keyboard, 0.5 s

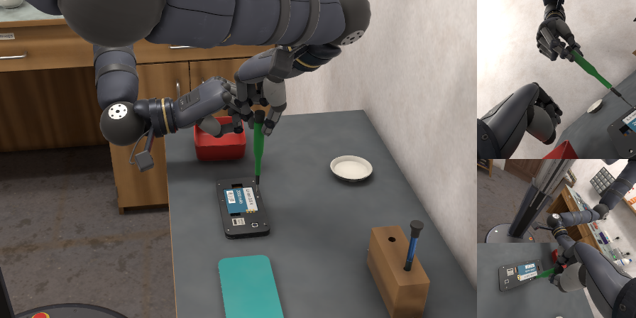R 30 465 787, 1 100 8, -81 -4 59, 1, tips 16 37 124, 16 61 125, 7 45 63, -10 43 56, -22 42 51. L 27 528 902, 85 49 20, -51 86 5, 0, tips 21 -44 81, 17 -48 124, 6 -44 74, -10 -40 66, -23 -38 60. Base. Camera 1489, 0 56 83, 100 1 0

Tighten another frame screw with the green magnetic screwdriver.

R> w1 q45 x1
